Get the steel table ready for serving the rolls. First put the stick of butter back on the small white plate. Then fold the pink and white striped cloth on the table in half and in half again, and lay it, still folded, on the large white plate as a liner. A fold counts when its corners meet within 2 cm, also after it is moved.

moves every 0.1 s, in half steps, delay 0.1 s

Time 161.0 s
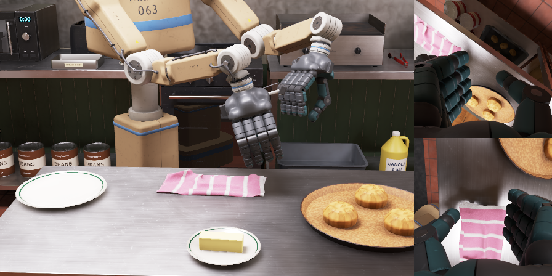C520 R535647628528596491498491400090t500440680i543556683m514556683r486556683l457556683e448596684 L573629669474591467583538540050t500540680i543464683m514464683r486464683l457464683e541591760

hold
R479500506499494503500t500505500i500494500m500494500r500494500l500494500
R460504507498488507500t500511500i500489500m500489500r500489500l500489500
R443506507498482511500t500512500i500489500m500489500r500489500l500489500
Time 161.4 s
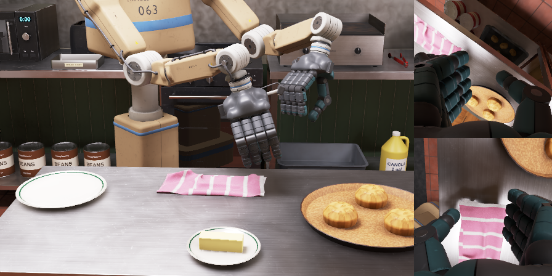C520 R532647629526596491501491400086t500441680i543554684m514554684r486554684l457554684e447597685 L573629669474591467583538540050t500540680i543464683m514464683r486464683l457464683e541591760

R433506508499478513500t500506500i500498500m500498500r500498500l500498500
R424510509499474515500t500501500i500499500m500499500r500499500l500499500
R420512509499472515500t500504500i500498500m500498500r500498500l500498500
R422512508499472515500t500509499i500495500m500495500r500495500l500495500
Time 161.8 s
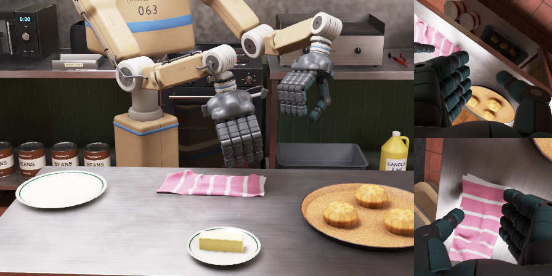C520 R517649630518598494519491402072t500449681i543547684m514547684r486547684l457547684e441602686 L573629669474591467583538540050t500540680i543464683m514464683r486464683l457464683e542591760

R424514507499472515500t500502500i500498500m500498500r500498500l500498500
R427516506499470513500t500505500i500497500m500497500r500497500l500497500
R427518506501470513500t500499500i500500499m500500499r500500499l500500499
R430518507502470510500i500500499m500500499r500500499l500500499
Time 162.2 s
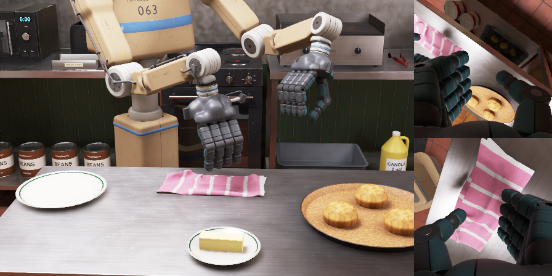C520 R501652631510599497541493409064t500454680i543544684m514544684r486544684l457544684e432607687 L573629669474591467583538540050t500540680i543464683m514464683r486464683l457464683e542591760

R432516507502470510500t500499500i500501500m500501500r500501500l500501500
R436516505500474511500
R445514506502476510500
R457510506503482507500
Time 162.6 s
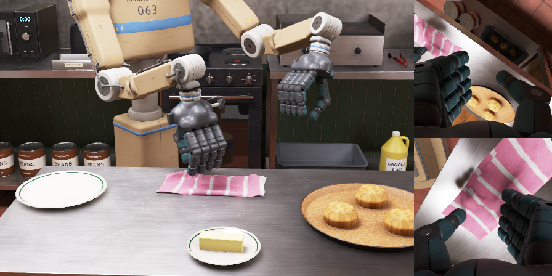C520 R486656632503600499560497420066t500453680i543545683m514545683r486545683l457545683e424611688 L573629669474591467583538540050t500540680i543464683m514464683r486464683l457464683e542591759

R467506504502486506500
R482504505
hold
R499498503
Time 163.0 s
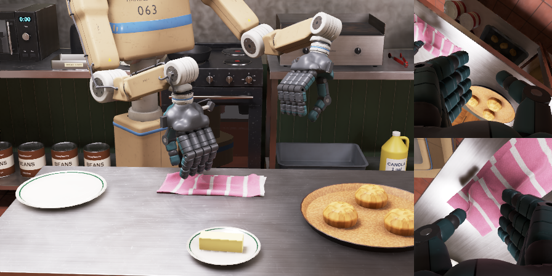C520 R481657632500600501566500425066t500453680i543545683m514545683r486545683l457545683e420612688 L573629669474591467583538540050t500540680i543464683m514464683r486464683l457464683e542591759

hold
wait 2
R500500504
hold
hold
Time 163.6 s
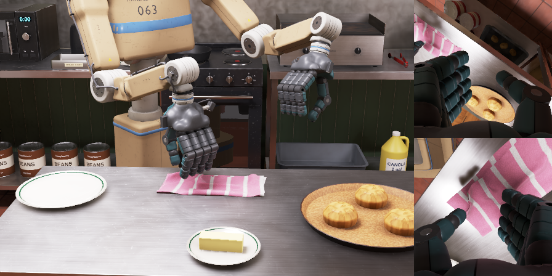C520 R481657632500600501566500425066t500453680i543545683m514545683r486545683l457545683e420612688 L573629669474591467583538540050t500540680i543464683m514464683r486464683l457464683e542591759

R498498505
hold
hold
R497510508503498503500t500505500i500495500m500495500r500495500l500495500
R494520513507498508500i500490500m500490500r500490500l500490500
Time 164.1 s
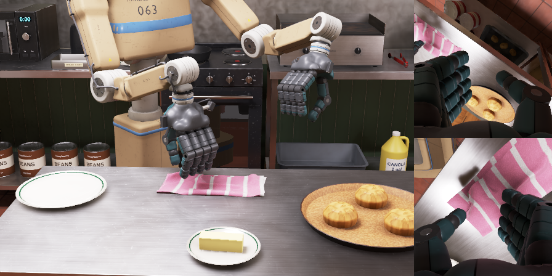C520 R481657632500600500566500425066t500453680i543545683m514545683r486545683l457545683e420612689 L573629669474591467583538540050t500540680i543464683m514464683r486464683l457464683e542591759

R498524511510498509500i500495500m500495500r500495500l500495500
R503522503509498507500t500505500i500495500m500495500r500495500l500495500
R511518494506498504500t500505500i500496500m500496500r500496500l500496500
R514512486t500505500
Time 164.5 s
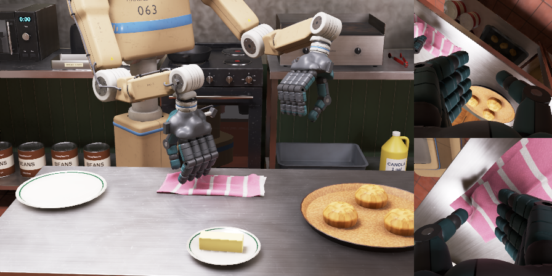C520 R481662634494600507567509426055t500457680i543538684m514538684r486538684l457538684e423611687 L573629669474591467583538540050t500540680i543464683m514464683r486464683l457464683e542591759

R515510484t500505499
R513510484t500513497i500495499m500495499r500495499l500495499
R513510489t500517495i500493498m500493498r500493498l500493498
R510512492t500512497i500494499m500494499r500494499l500494499
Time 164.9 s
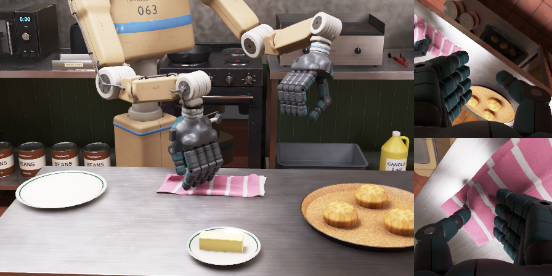C520 R484665630493599508567511427045t500463680i543534683m514534683r486534683l457534683e426608683 L573629669474591467583538540050t500540680i543464683m514464683r486464683l457464683e542591759

R503508497t500505500
Rt500500502
Rt500498502i500499501m500499501r500499501l500499501
Rt500497502
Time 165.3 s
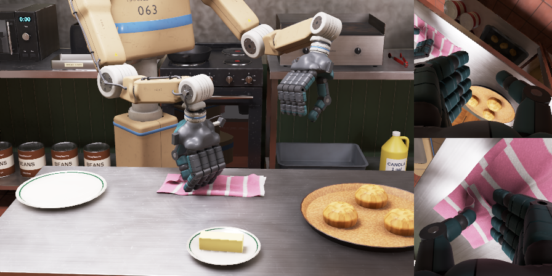C520 R486667628493599508567511427029t500473678i543528682m514528682r486528682l457528682e427607681 L573629669474591467583538540050t500540680i543464683m514464683r486464683l457464683e542591760

hold
hold
hold
hold
R498502505t500499500
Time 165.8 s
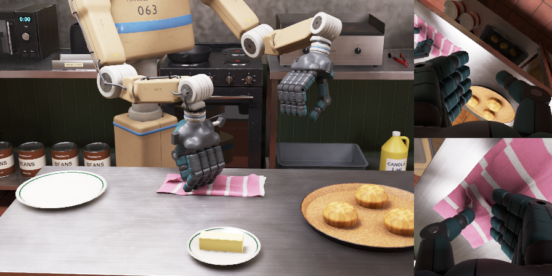C520 R486667628493599508567510427031t500470680i543527683m514527683r486527683l457527683e427607682 L573629669474591467583538540050t500540680i543464683m514464683r486464683l457464683e542591759

R498504505500500500500t500496501i500503501m500503501r500503501l500503501
R496504506497500499500t500487501i500512501m500512501r500512501l500512501
R493504509497500497500t500480501i500520501m500520501r500520501l500520501
R493504509t500480500i500520500m500520500r500520500l500520500
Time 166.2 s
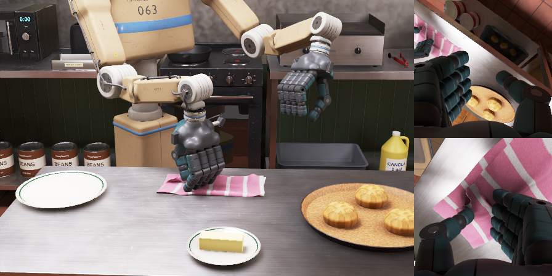C520 R486667629494600506567509426036t500468680i543529683m514529683r486529683l457529683e426607682 L573629669474591467583538540050t500540680i543464683m514464683r486464683l457464683e542591759

R492506507499500498500i500515500m500518500r500518500l500518500
R494506507m500513499r500513499l500513499
R494506507499500498500i500503500m500509499r500509499l500509499
R493506509m500506499l500506499
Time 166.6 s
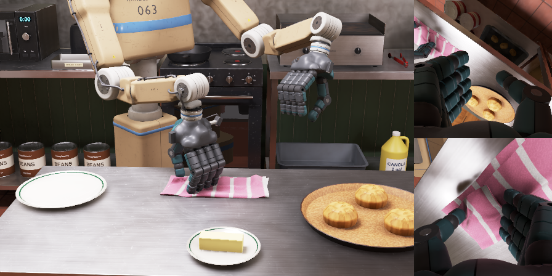C520 R485667630496600505567506426073t500450680i543550683m514550683r486550683l457550683e424609685 L573629669474591467583538540050t500540680i543464683m514464683r486464683l457464683e542590759

R493504509500498500500m500504500r500504500l500504500
R493504509500498500500t500501500i500499500
R493504509500500500500t500505500i500497501m500498501r500498501l500498501
R493504509500500500500t500510499i500494500m500495500r500495500l500495500
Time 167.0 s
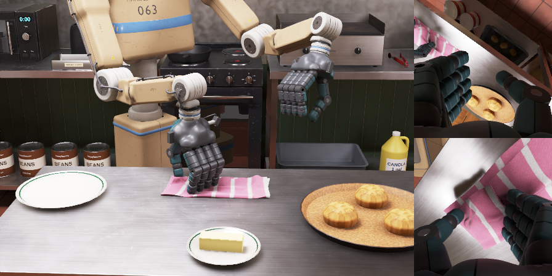C520 R484668630497600503568504426080t500448680i543554683m514554683r486554683l457554683e423611687 L573629669474591467583538540050t500540680i543464683m514464683r486464683l457464683e542590759

R493502509t500515498i500492500m500492500r500492500l500492500
Ri500493500m500493500r500493500l500493500
Rt500507499i500494500m500494500r500494500l500494500
Rt500503500i500495500m500495500r500495500l500495500
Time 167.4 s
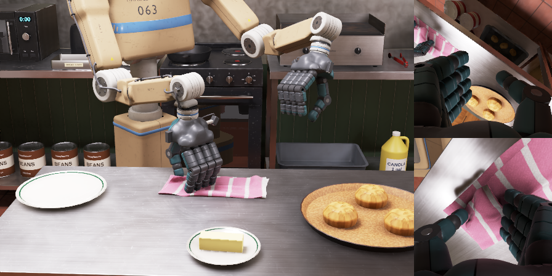C520 R483668631498600502568503426063t500459679i543548683m514548683r486548683l457548683e422611688 L573629669474591467583538540050t500540680i543464683m514464683r486464683l457464683e542591759

Ri500496500m500496500r500496500l500496500
Rt500500501i500497500m500497500r500497500l500497500
Rt500499501
Ri500498500m500498500r500498500l500498500
R499502503t500494501i500503500m500503500r500503500l500503500
R499502503503500503500t500484501i500510500m500510500r500510500l500510500
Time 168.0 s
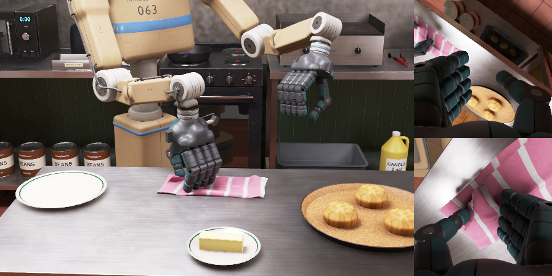C520 R483668631498600502568503426057t500461680i543543683m514543683r486543683l457543683e422611688 L573629669474591467583538540050t500540680i543464683m514464683r486464683l457464683e542591759

R498502505t500478500i500515500m500515500r500515500l500515500
R496502506t500480500i500514500m500515500r500515500l500515500
R495504508m500512500r500512500l500512500
R493504509500500500500m500509500r500509500l500509500
